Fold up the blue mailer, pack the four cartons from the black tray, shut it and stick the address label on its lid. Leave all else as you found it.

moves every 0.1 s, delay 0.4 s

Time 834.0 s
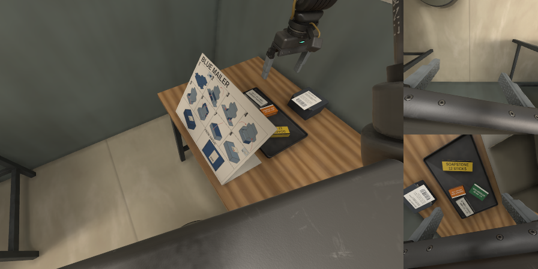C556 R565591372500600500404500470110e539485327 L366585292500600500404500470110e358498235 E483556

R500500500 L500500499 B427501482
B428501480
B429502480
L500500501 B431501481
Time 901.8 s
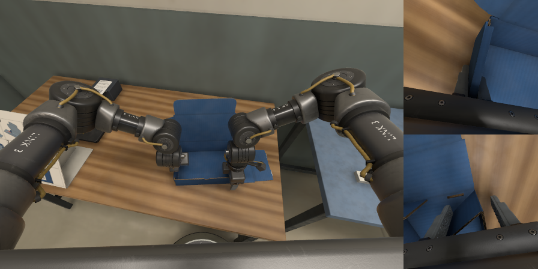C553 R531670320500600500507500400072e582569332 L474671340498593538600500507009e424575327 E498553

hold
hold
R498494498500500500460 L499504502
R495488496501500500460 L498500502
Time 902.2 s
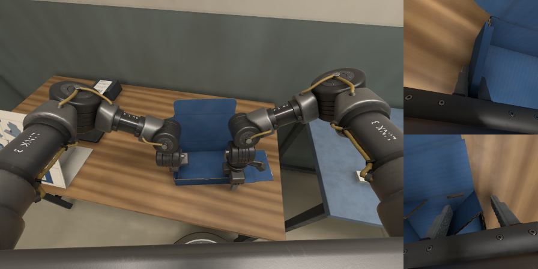C553 R531670320500600500507500400072e582569332 L474671340498593538600500506009e424575327 E498553

R494484496501499500460 L499499502
R496485497500499500460
R498490499500500500460 L499501502
R500497500500500500465
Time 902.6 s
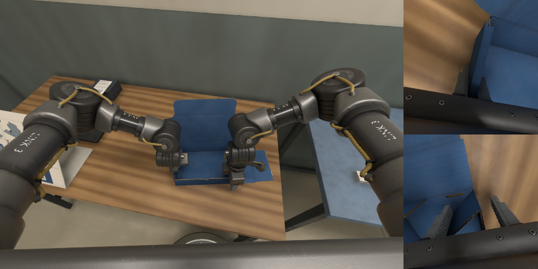C553 R531668319500600500507500400071e581569332 L474670339498592538600500506009e424575327 E498553

hold
R500501500
hold
hold
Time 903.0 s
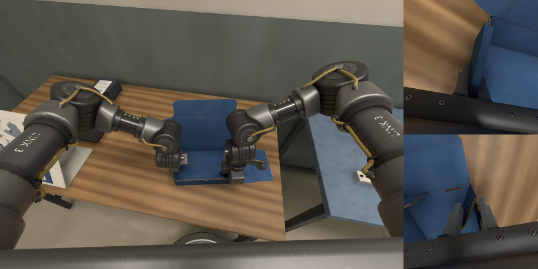C553 R529663318500600501507501400022e580565333 L474670340497592540600500507009e424575327 E498553

L500503501
L500504500
L500507500
L499509500
L499511500
L499513500
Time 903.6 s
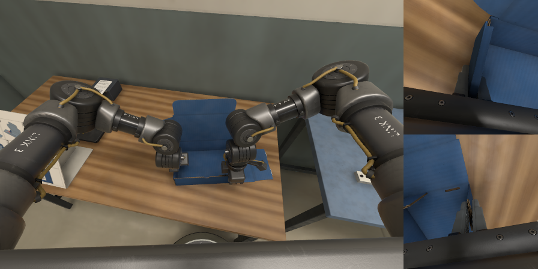C553 R529663318500600501507501400008e580565333 L474670339497592540600500507009e424575327 E498553

R500501500499499500500 L498514500
L498515500
hold
L498515500
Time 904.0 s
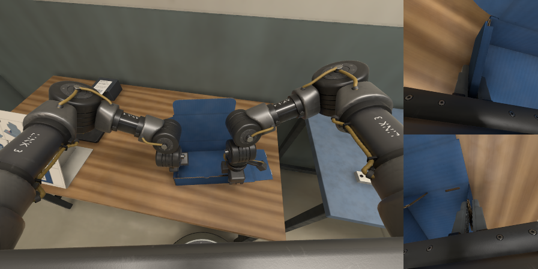C553 R529663318500600501506501400008e580565333 L474671340497593538600500507009e424575327 E498553

hold
hold
R500499501499499500510 L498511500
R500494503499498500506 L498508500
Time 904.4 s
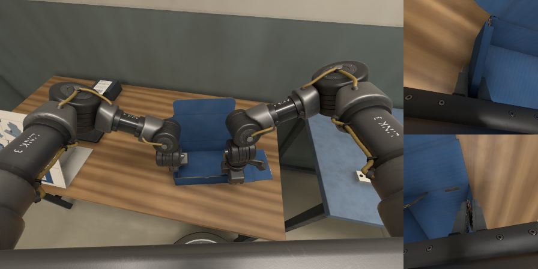C553 R529663319500600501506501400008e580565333 L474671340497593538600500507010e424575327 E498553

R500478503 L498507500
R502463503500498500500
R514459506500491500500e519462500
R529467510500482500500
R541482515499473500500
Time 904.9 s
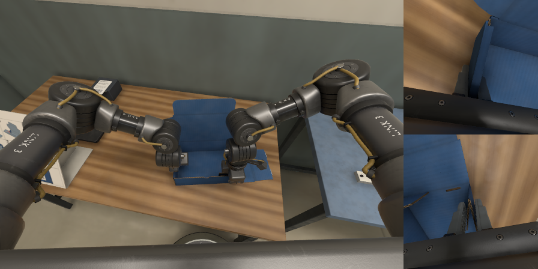C553 R529662318500600500507500400016e580565333 L474671339498593538600500507009e423575326 E498553

R546495517499469500500
R546503517500467500500
R544507517500466500500
R539509518500466499500e533499485
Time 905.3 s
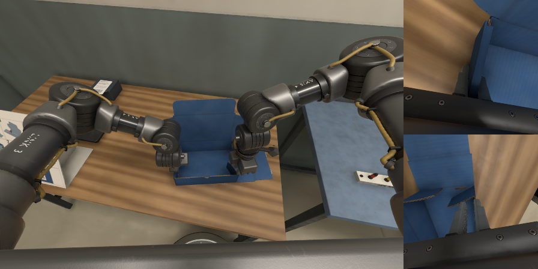C553 R537648321500600501523501403014e587552333 L474671340498593538600500507009e424575327 E498553

R536512519500466499500e527500487
R533514520501466500500e523501488
R532515519500466500500
R531516519500466500500
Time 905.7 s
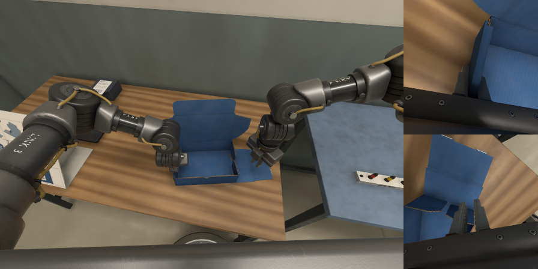C553 R554649328499600500563500423014e606550327 L474671340498593538600500507009e423575326 E498553

R530517519500466500500
R530519520501466500500
R528522518501468500500e512516491
R519529512501478500500
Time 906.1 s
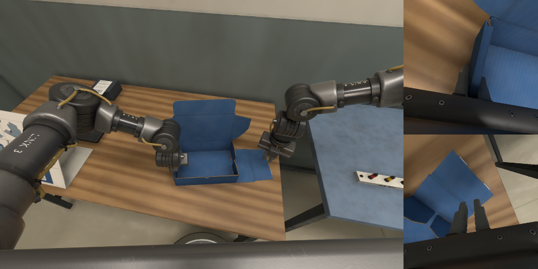C553 R567654335500600500591500459014e615551322 L474671340498593538600500507009e423575326 E498553

R510534506500489500500
R502530503500496500500
R500521501
R499512501
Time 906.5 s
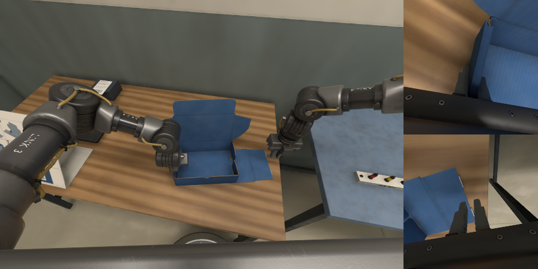C553 R579662343500600500600500502014e620554318 L474671339498593538600500507009e423575326 E498553

R499507500
R499504501
hold
hold
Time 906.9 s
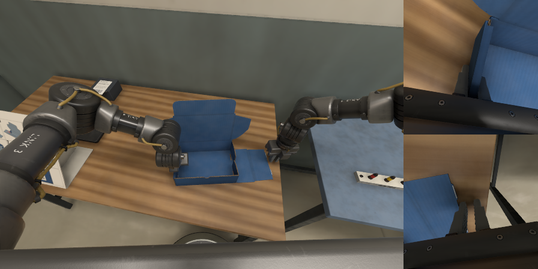C553 R580673343500600500600500507014e619563318 L474671339498593538600500507009e423575326 E498553

R497502500
R494502499500501500500
R491502499
R492502499
R494501500
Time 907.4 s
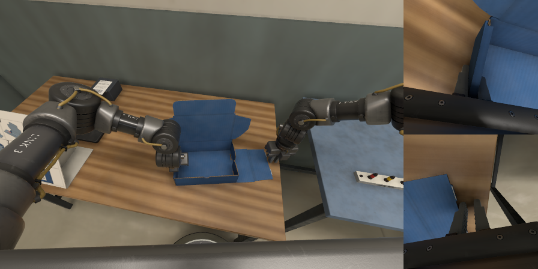C553 R580674344500600500600500507014e618564319 L474671340498593538600500507009e423576327 E498553

R494501500
R494499500500500499500
R495496500500500498500
R494491500500500496500
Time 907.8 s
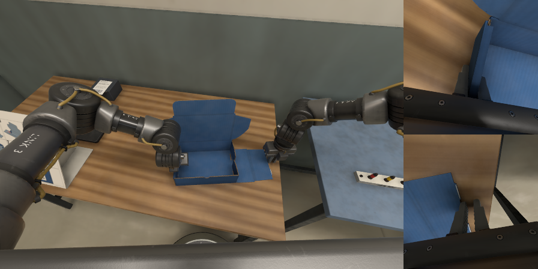C553 R578674343501600500600499506012e617564319 L474671340498593538600500507009e423576326 E498553

R494487500500500493500
R492484500501500491500
R491483499501499489500
R489482499501499489500
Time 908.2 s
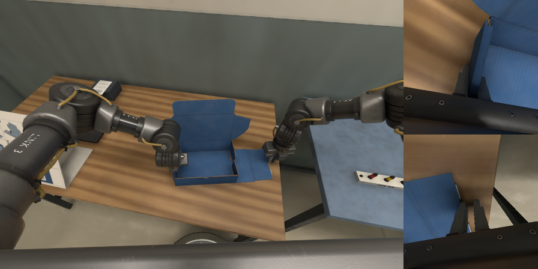C553 R578673343503600500600496506012e616564320 L474671339497593538600500507009e423575326 E498553

R488482500500500488500
R486483500500500488500
R488486500500500490500
R502497500500500500500
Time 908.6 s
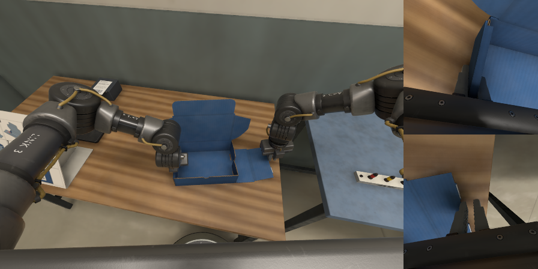C553 R577667343518598502598482506012e609560324 L474671339497593538600500507009e423576326 E498553

R517511501499500510500e537501485
R521529501499500516500e548511478
R513539501499500517500
R500530500499500517500
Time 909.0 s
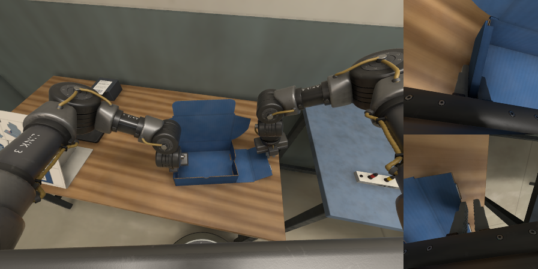C553 R574661343532595503594468506012e597557330 L474671339497593538600500507009e424576326 E498553

R491513501499500516500
R489497501500500511500
R492489500
R490484500500499502500
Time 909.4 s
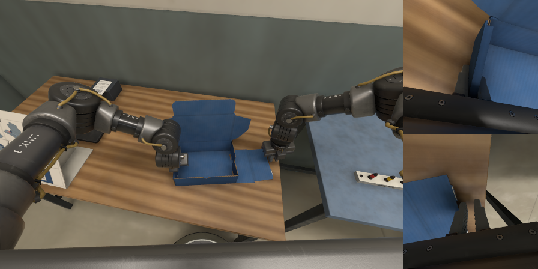C553 R580672343513599501599487506014e610561324 L473671339497593538600500506009e423575326 E498553

R488482500
R485481499
R482482499
R480484499503500501500
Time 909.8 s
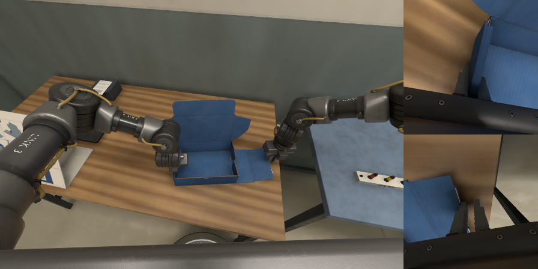C553 R577671343501600501600499506012e617563320 L474671339497593538600500506009e423575326 E498553

R478488499507500501500
R476493499511500501500
R477497500513499501500
R484500500509499501500
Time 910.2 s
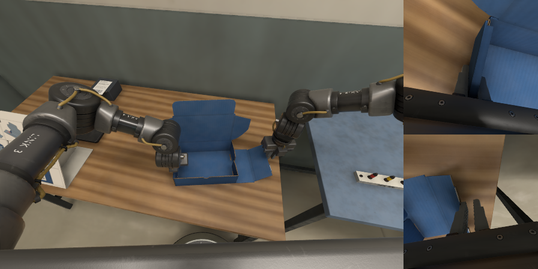C553 R573664343501600501600499506012e616558320 L474671339497593538600500506009e423576327 E498553

hold
hold
hold
R492491501506500500540e497493503
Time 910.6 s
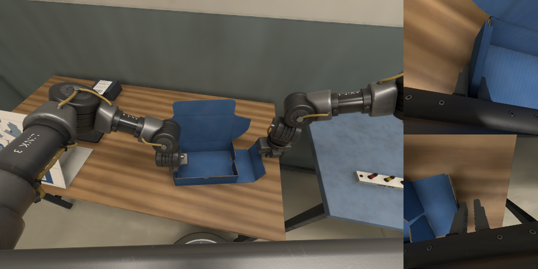C553 R565660343499599516600500506013e616558321 L474671339498593538600500506009e423575327 E498553

R486481502513500502540
R480476502517497508540
R477478502516495515526
R471486502511493520500
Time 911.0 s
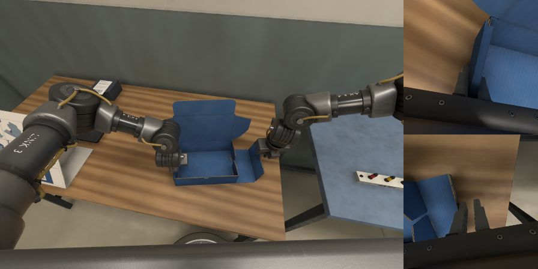C553 R564660343499598518600500506013e616558321 L474671339498593538600500506009e423575326 E498553

R464494502505491521500
R459503502501491520500
R456509501500492517500
R456511499e485521509
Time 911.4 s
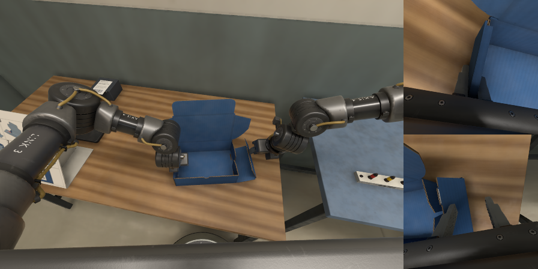C553 R557652343485591538599512511057e621557318 L474671339498593538600499506009e423576326 E498553

R458511498500499502500e467512523
R470514498500504490500
R485517498500509481500
R498518501501512474500
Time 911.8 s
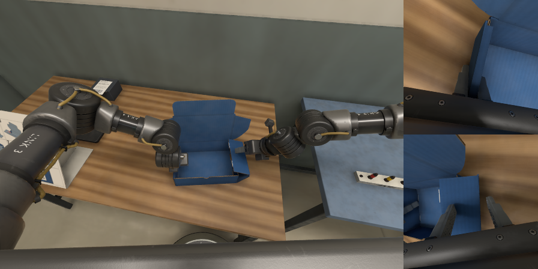C553 R541653343459584537591535522057e627566312 L474671339498593538600500506009e423576327 E498553

R506517504502512474500
R506510506502508481500
R505504504
hold
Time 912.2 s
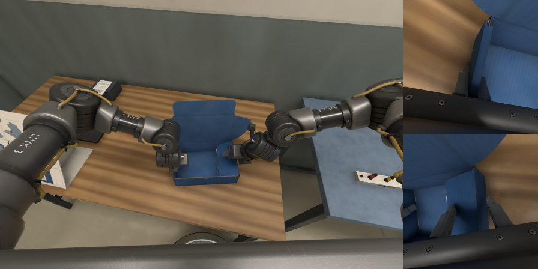C553 R531659342475588539597521515057e609568323 L474671339498593538600500506009e423576326 E498553

hold
hold
hold
R505506501500500499460
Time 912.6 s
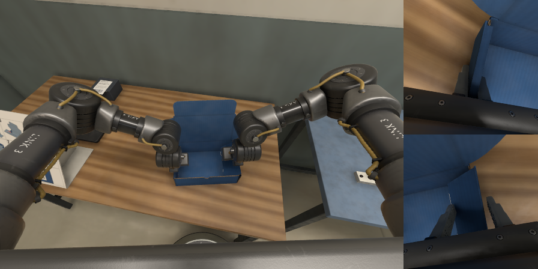C553 R532662343496591542600501507058e586567332 L475671339498593538600499506009e424576327 E498553

R508510502500500499460
R511513502500501499460
R510512502500501499469
R509511502
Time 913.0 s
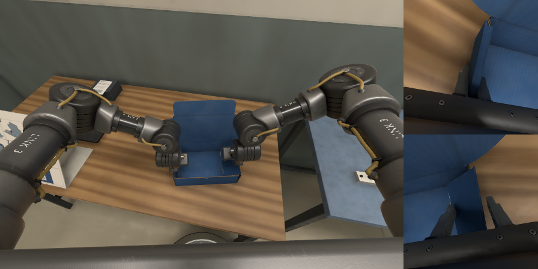C553 R532662343496591542600501507058e585566332 L474671339498593538600500506009e424576327 E498553

R505513502
R502514501
R502515501
R501515501
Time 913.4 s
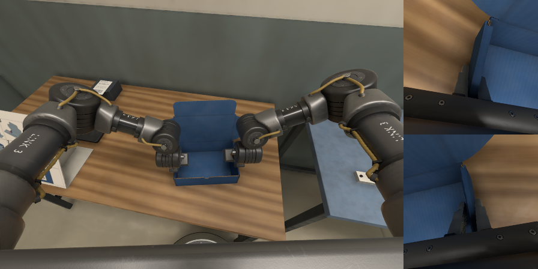C553 R535665344497590543600501506013e587569331 L474671340498593538600499506009e423576327 E498553

R502515501
R502514501499500499497
R502514501499499499506e500506499
R502515501e501508498
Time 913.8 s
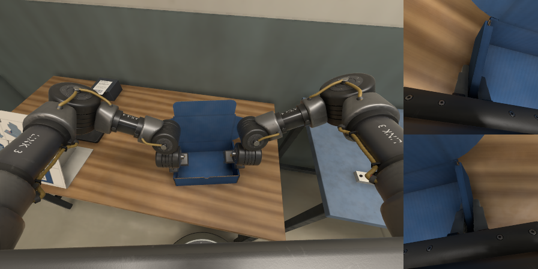C553 R535668344497590543600500506010e588571331 L474671340498593538600499506009e423576327 E498553

R502517502e503509498
R503517502
R503517502
hold
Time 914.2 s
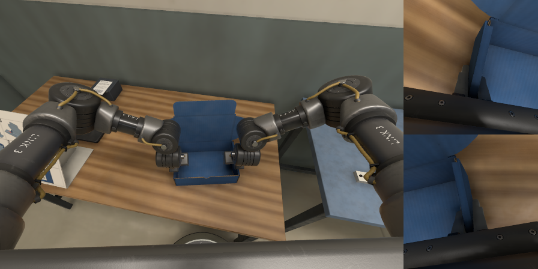C553 R535670344498591542600500506009e587573331 L474671340498593538600499506009e423576327 E498553

R503516503
hold
hold
R502514504 L498507502
